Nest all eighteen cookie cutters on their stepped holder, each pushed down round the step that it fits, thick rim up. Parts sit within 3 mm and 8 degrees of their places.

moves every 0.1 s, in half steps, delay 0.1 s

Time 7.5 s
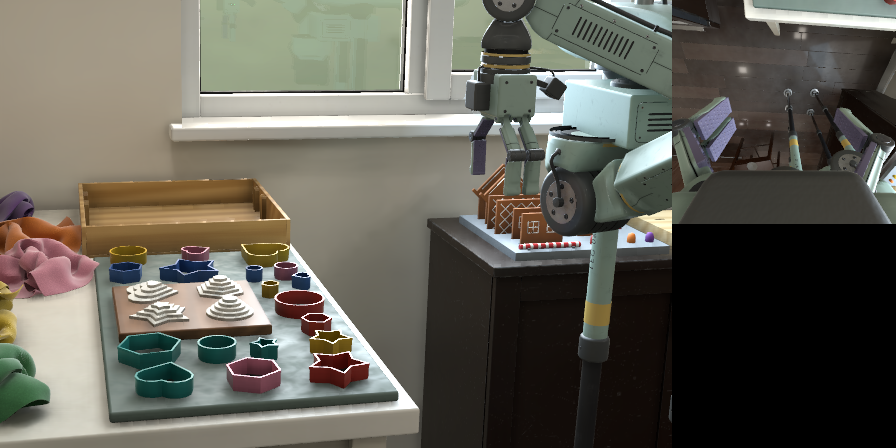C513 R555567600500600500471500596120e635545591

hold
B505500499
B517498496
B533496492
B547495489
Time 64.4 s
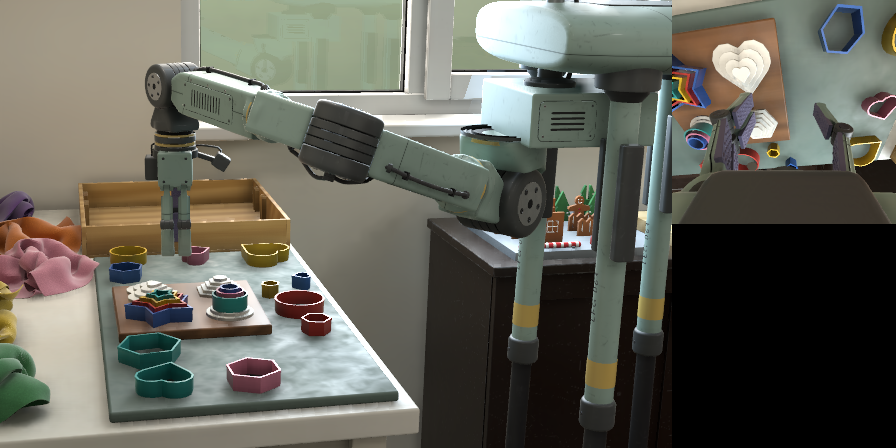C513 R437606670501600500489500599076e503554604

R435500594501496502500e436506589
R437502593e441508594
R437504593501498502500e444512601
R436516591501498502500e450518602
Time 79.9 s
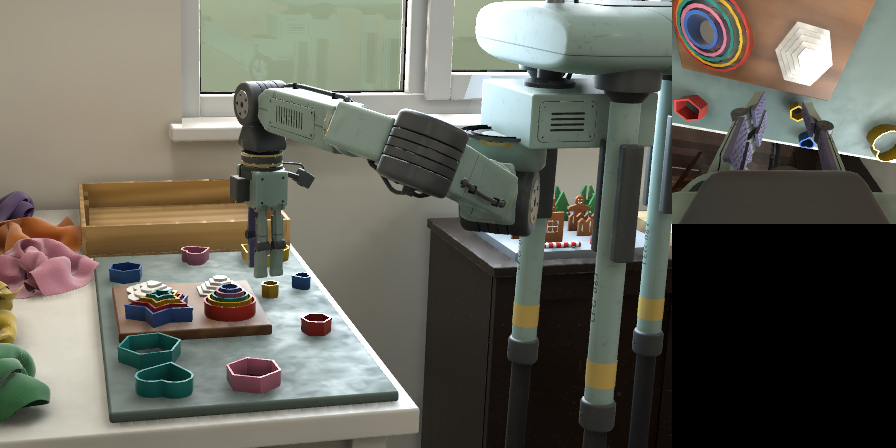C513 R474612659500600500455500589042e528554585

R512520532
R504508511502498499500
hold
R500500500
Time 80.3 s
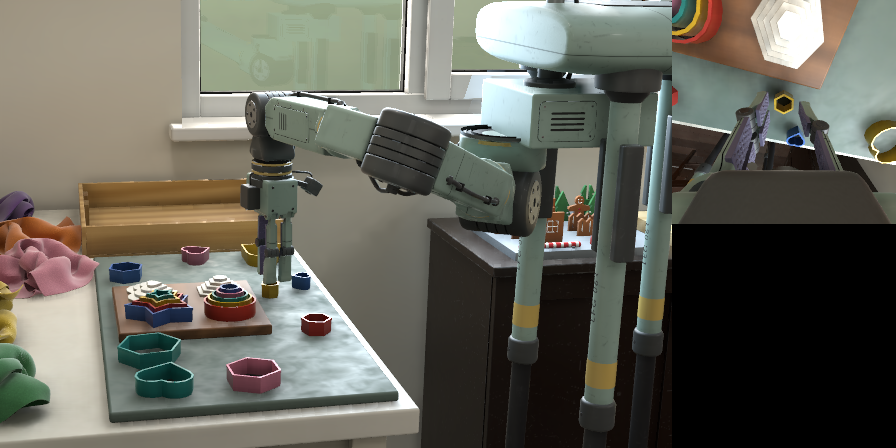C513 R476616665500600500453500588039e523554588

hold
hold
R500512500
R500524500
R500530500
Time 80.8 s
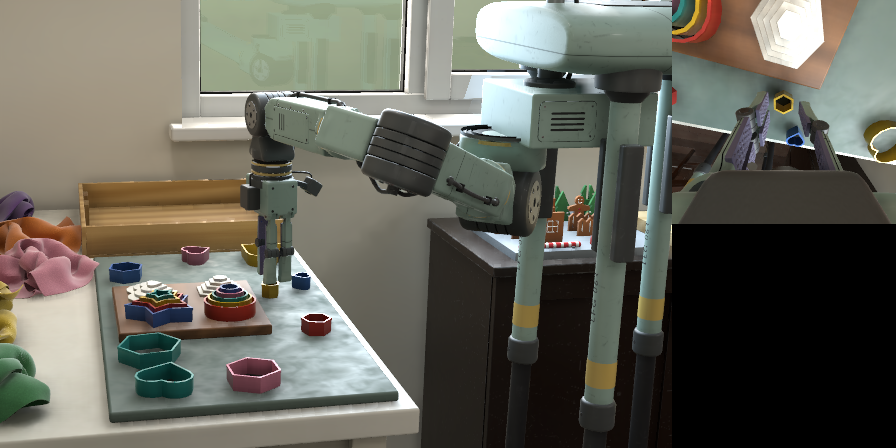C513 R477616665500600500453500588038e523555588

R500524500500500500482
R500516500
R500508500e502496499
hold
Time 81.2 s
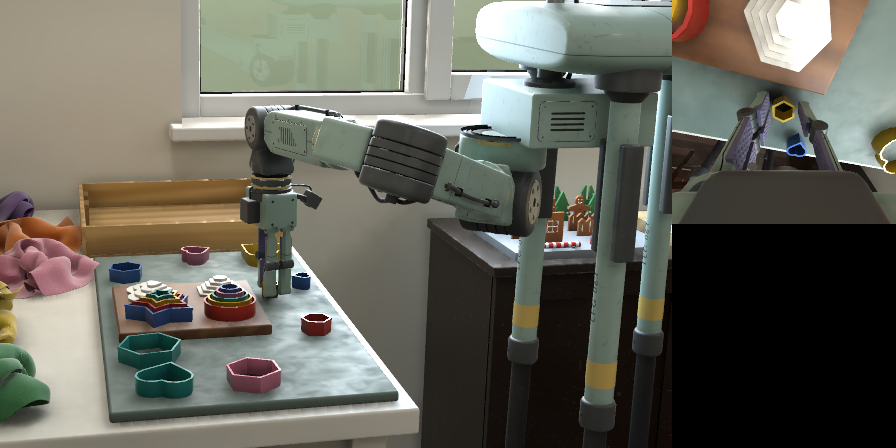C513 R476621665500600500453500588034e522557587

R499500498
hold
R500500500500500500494
hold
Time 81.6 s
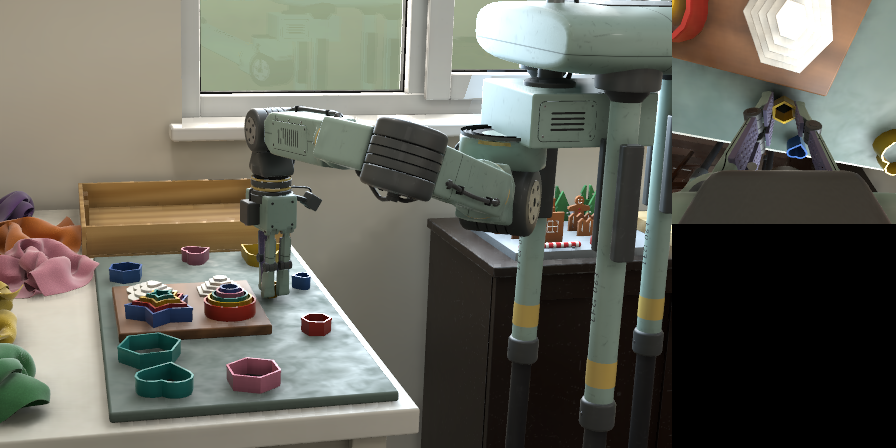C513 R476622665500600500453500588026e522556587

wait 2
R500482500
R499462498
R495442497500498500500
R483434493500494500500e497492505
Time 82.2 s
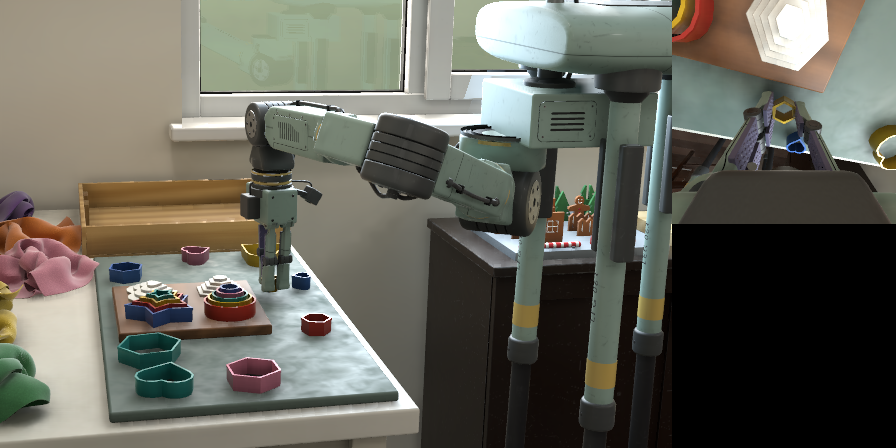C513 R476618665500600500453500588026e523555587

R454452479500482500500e485512505
R424480465499470498500
R416504459499464498500
R426508465498468501500
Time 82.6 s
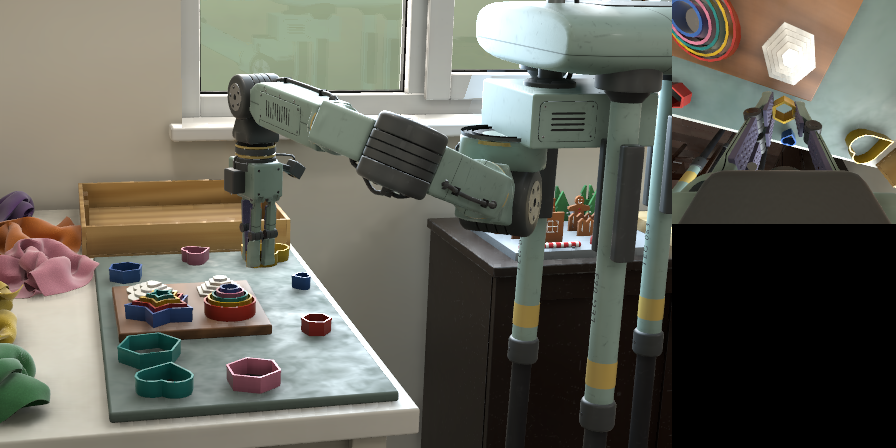C513 R468609661501600501443500582026e521556588

R454508479499480503500
R478504490
R495502497
hold
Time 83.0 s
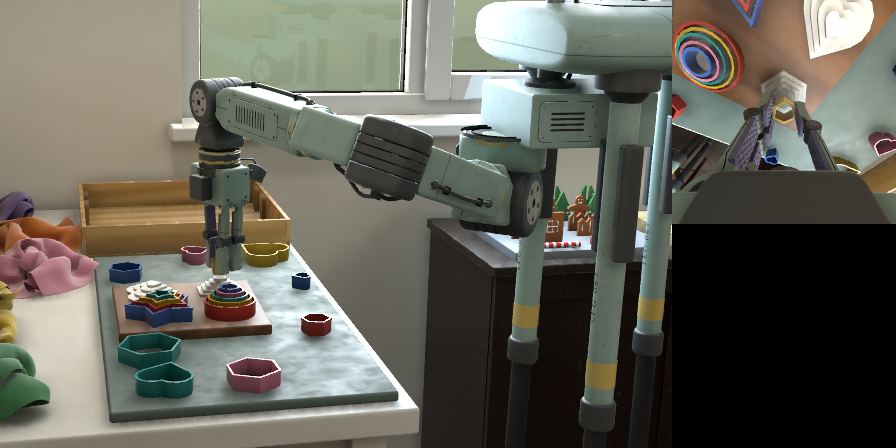C513 R457610657501600500431500572026e518557590

hold
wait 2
R500504500500496500500
R501508502500494500500
R501512502500494500500
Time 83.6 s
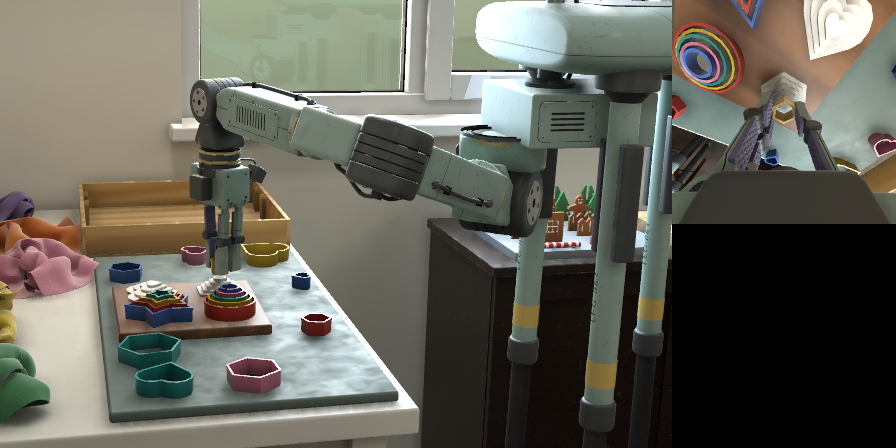C513 R457610656500600500430500572026e518557590

R500512500
R500512500
R500510500
hold
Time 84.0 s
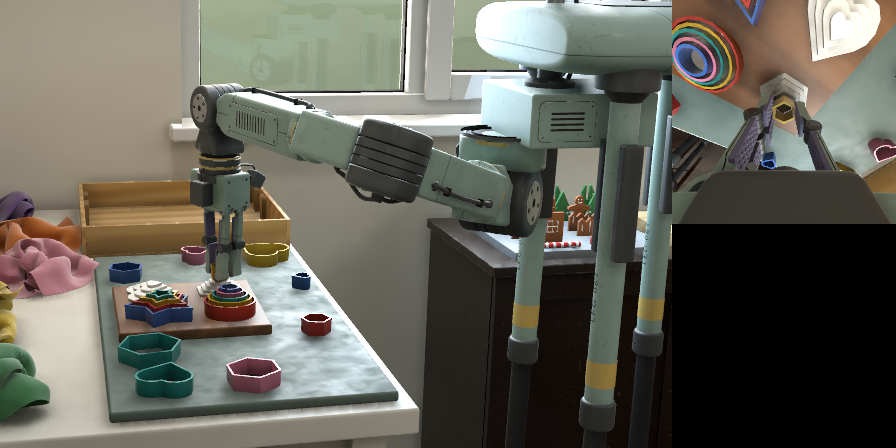C513 R457613657500600500429500570026e518558590

hold
R500502500500500500510
R500500500500500500509
hold
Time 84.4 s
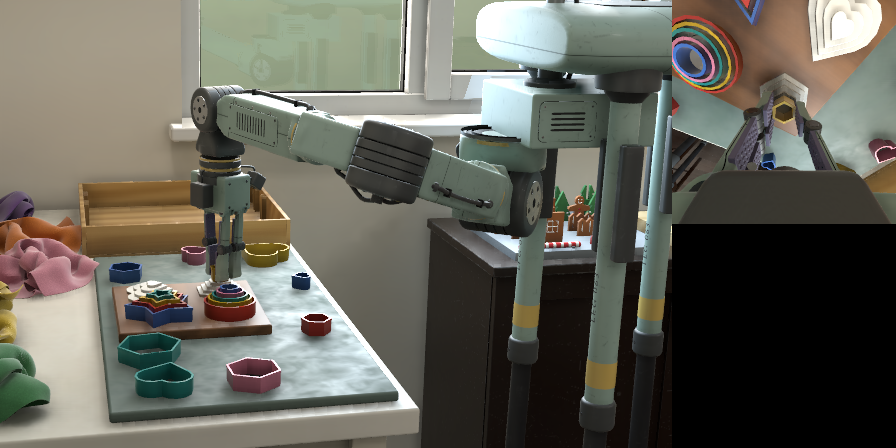C513 R457613657500600500429500570026e518558590

hold
hold
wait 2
R500486500
R500470500
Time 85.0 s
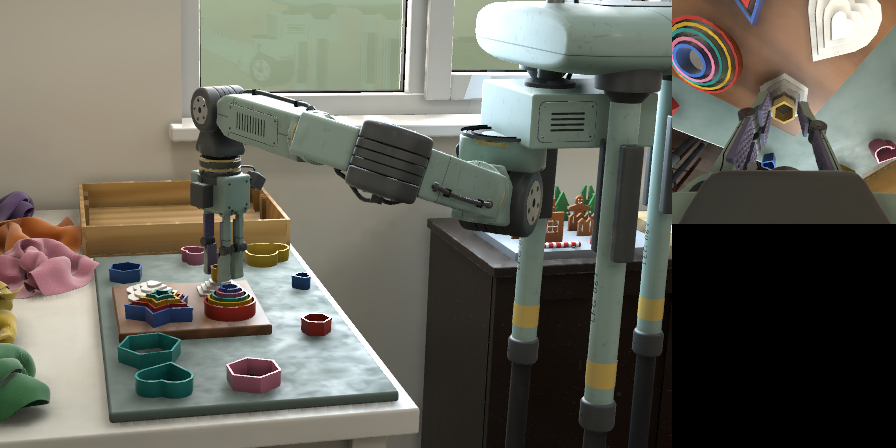C513 R457613657500600500429500570035e518557590

R504462499500502500500e508478504
R508466493500504500500
R523478480500512500500
R538492467500522500516
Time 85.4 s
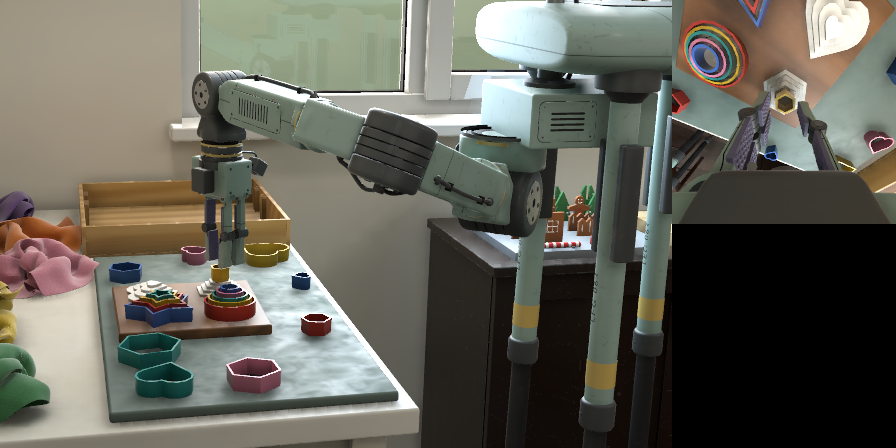C513 R459606656500600500430500572035e521554589

R555500454500532500500
R566500444499538498500
R569500440499540498500e579524458
R571502440499540498500
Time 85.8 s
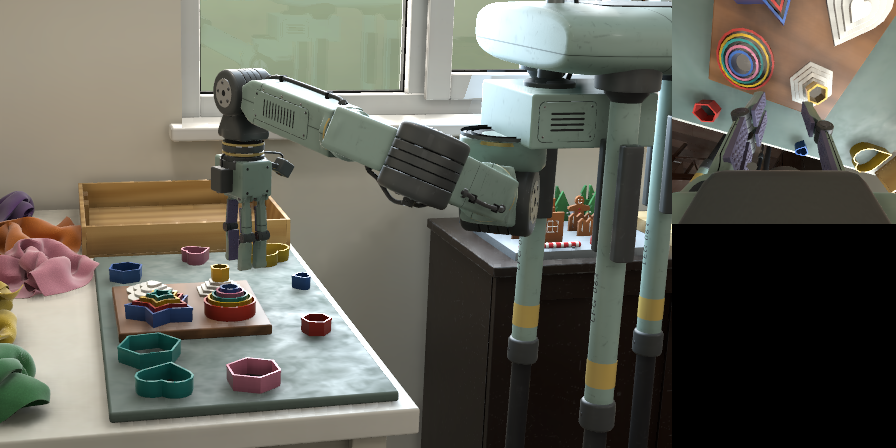C513 R468605647499600500445500584050e530558583

R572502442500540500500e595514468
R572504442499540498500e601504475
R571514440499540498500e601510481
R566528444499538498500e601510487
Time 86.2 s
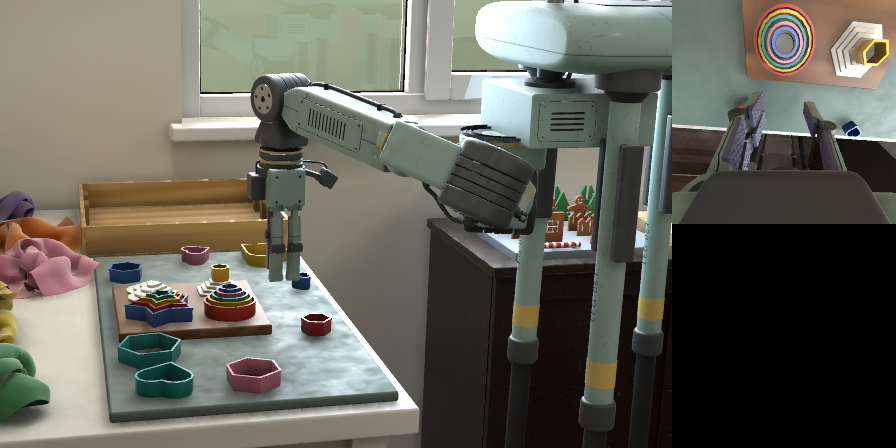C513 R483606635499600500471500596051e550561576

R556542453499532498500e587518491
R542546466499524498500e561528493
R524536482e530524497
R508522491499504498500
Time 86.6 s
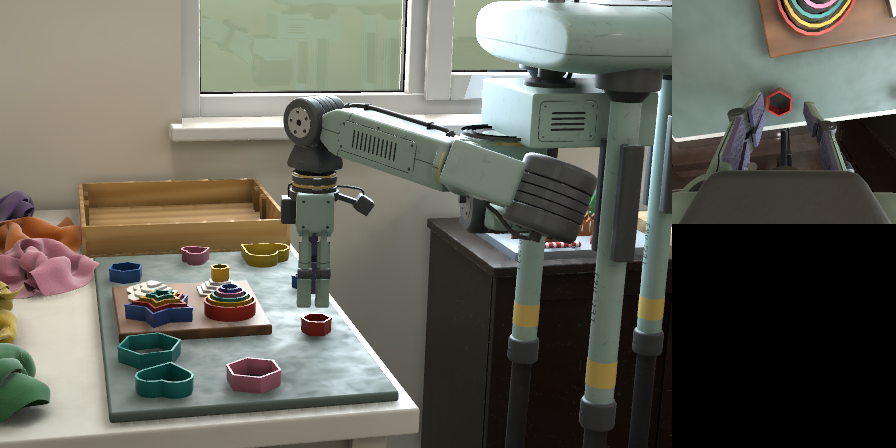C513 R494613625500600500494500600051e567566573

R502508499
hold
R500500500
hold
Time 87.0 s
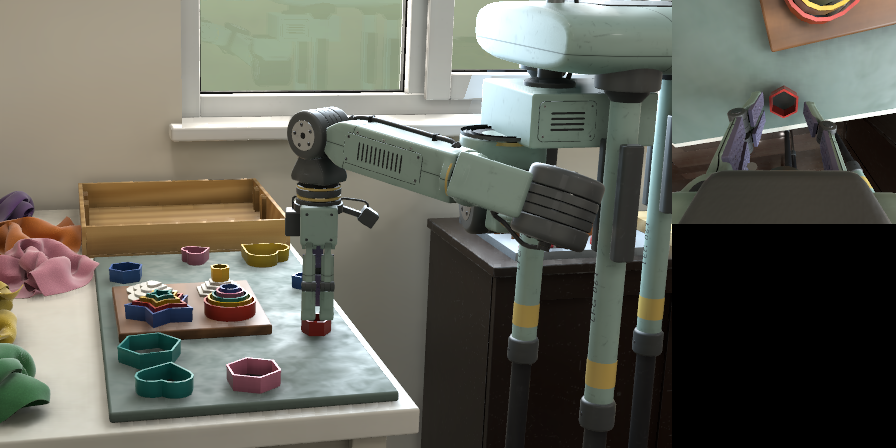C513 R496616624501600500496500600051e569568573

hold
R500512500
R500524500
R500528500
R500522500501502502482
R500514500
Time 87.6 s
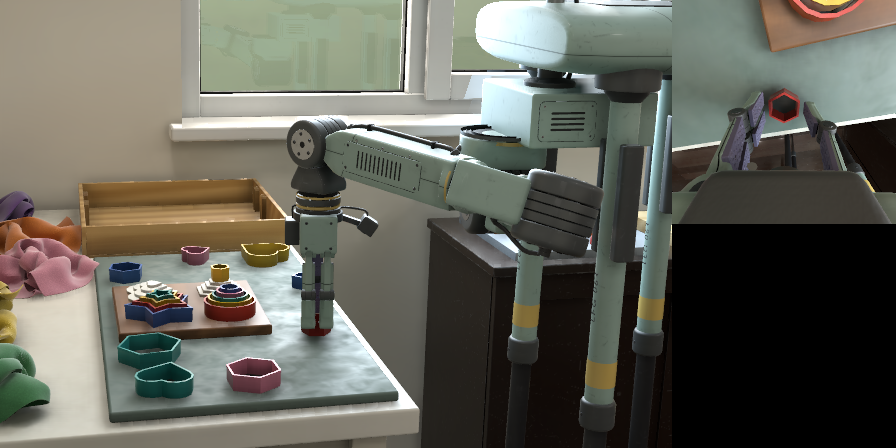C513 R496620624501600500496500600051e569570572

R500508500500500500500
hold
hold
hold
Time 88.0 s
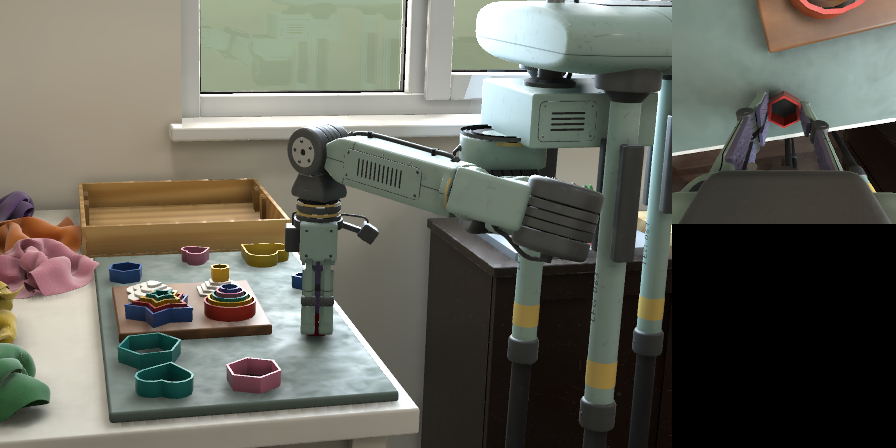C513 R496622624500600500497500600038e569571572

hold
R500500500500500500494
hold
hold
R500484500
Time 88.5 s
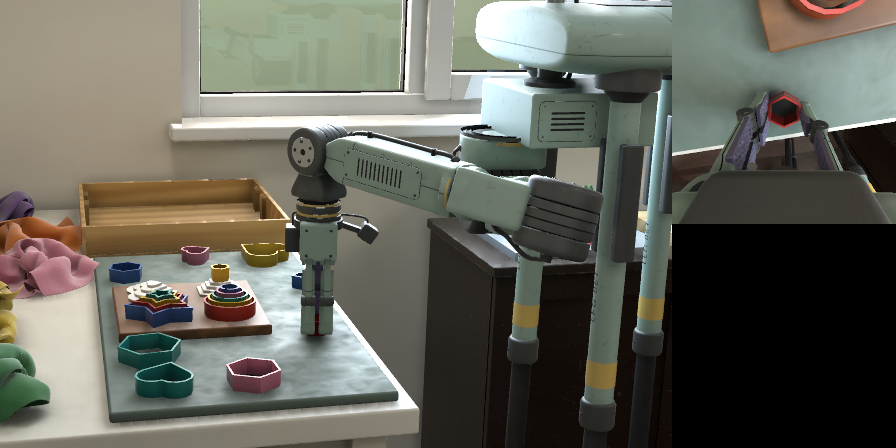C513 R496622624500600500497500600038e569571572

R498462501
R495434506500502500500
R487420512500504500500e478452509
R467430527500508500500
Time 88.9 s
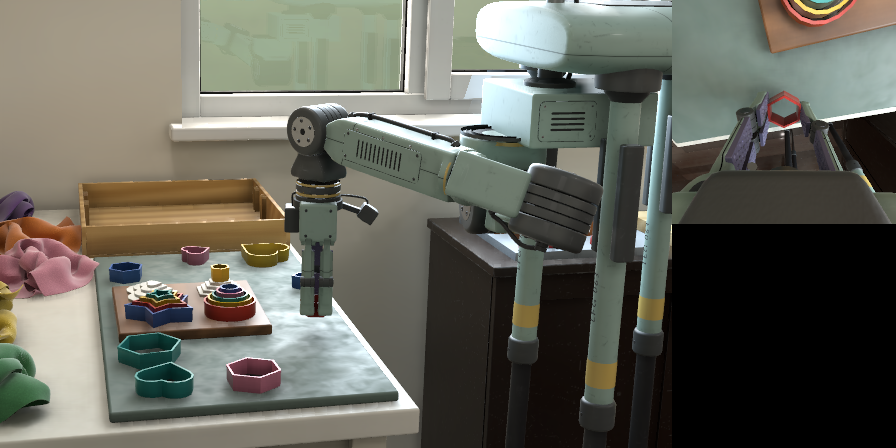C513 R494610625500600500498500600038e567565573

R448454541500512500500
R433478554500516500500
R427494561500516500500
R425500561500518500500e399482525
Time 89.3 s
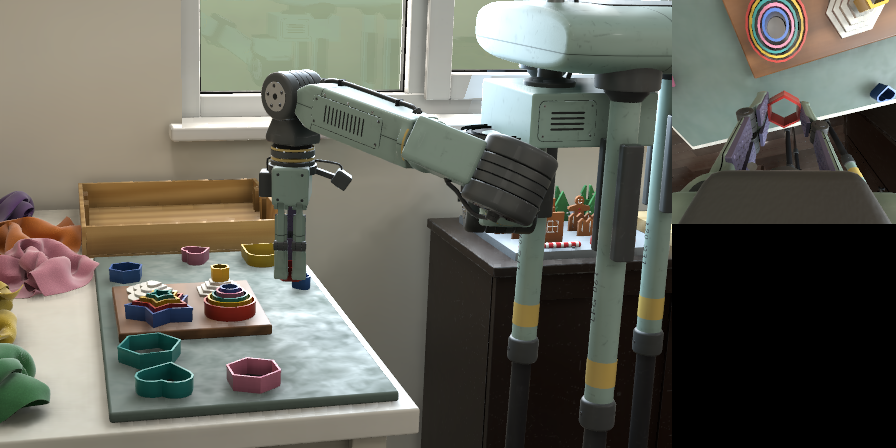C513 R484604634500600500506500600038e554560575

R425502561501518502500e403484532
R425502561501518502500e406490536
R424504564501518502500e409496537
R428508558501516502500e416500539
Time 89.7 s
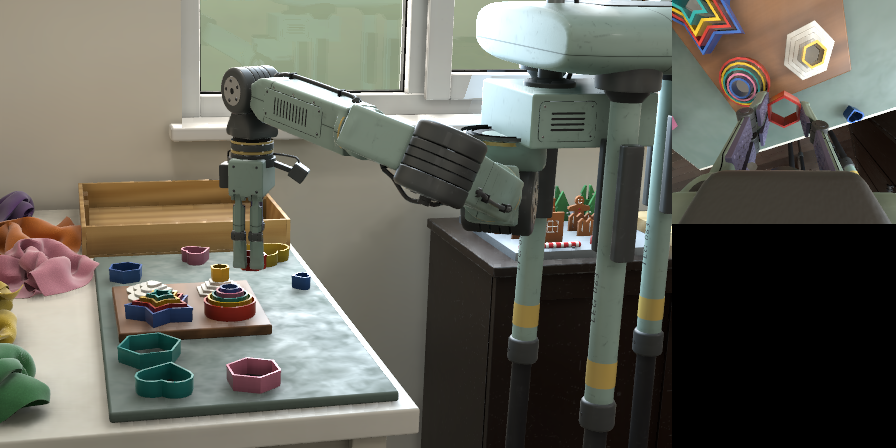C513 R469604647501600500519500598038e533557582

R436508551501514502500e428502537
R458506534501510502500e454502527
R478504517501506502500
R492502507
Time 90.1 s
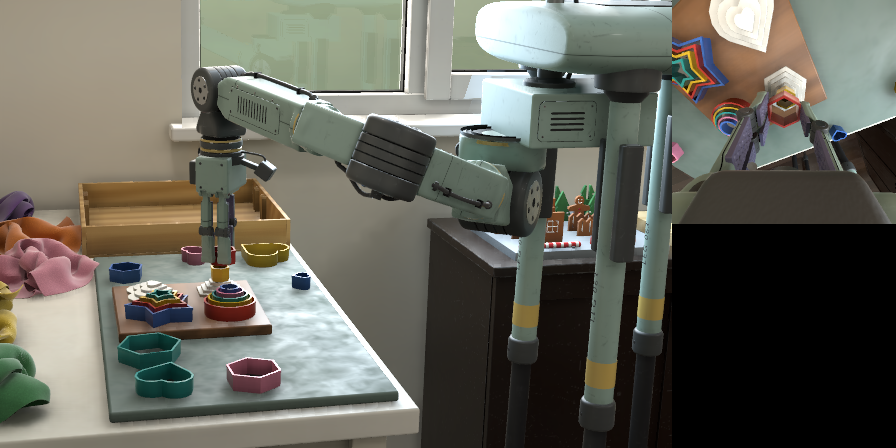C513 R458606656501600500527500596038e518557590

hold
hold
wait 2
R500506500
R500514500500498500500
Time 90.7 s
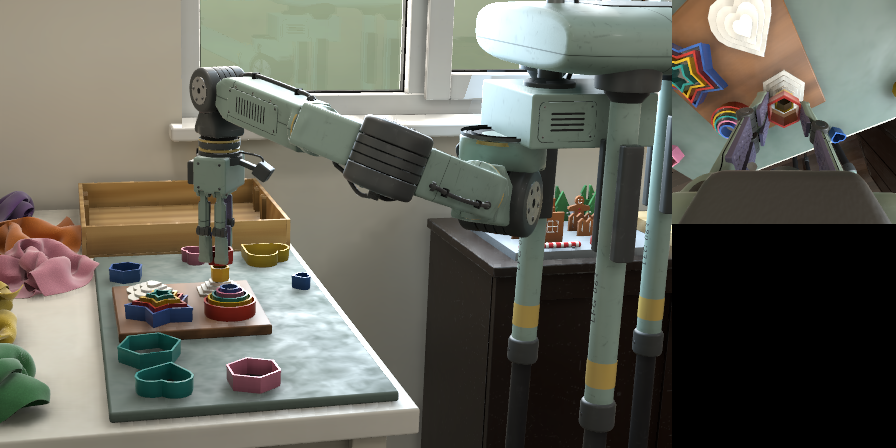C513 R457606656500600500528500596038e518557590

R502520499
R502524499
R500524500
R500522500
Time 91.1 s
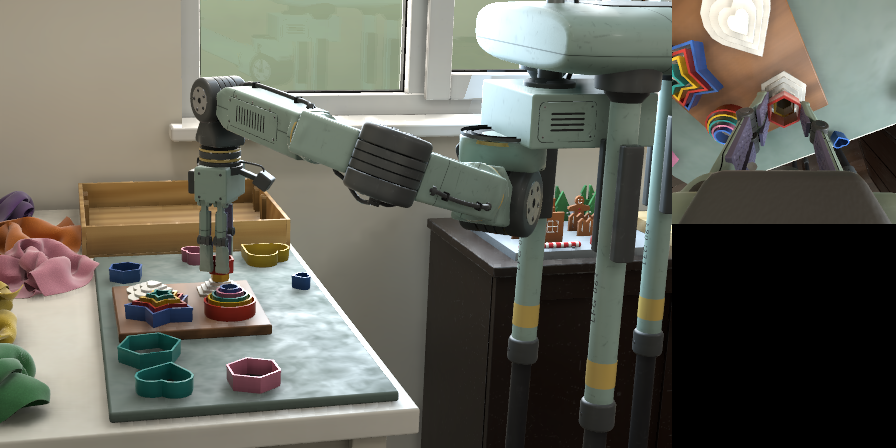C513 R457610656500600500527500596038e517559589

R500518500
R500514500
R500510500
R500510500
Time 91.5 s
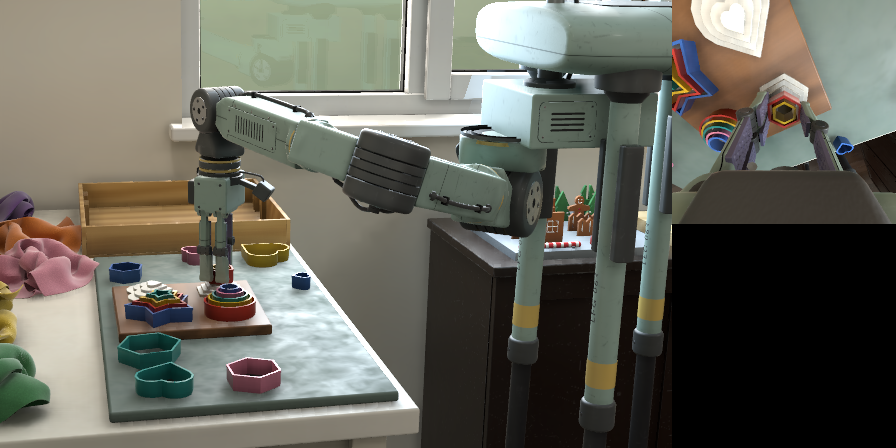C513 R457614656500600500527500596038e517561589

hold
hold
R500502500500500500510
R500500500500500500509
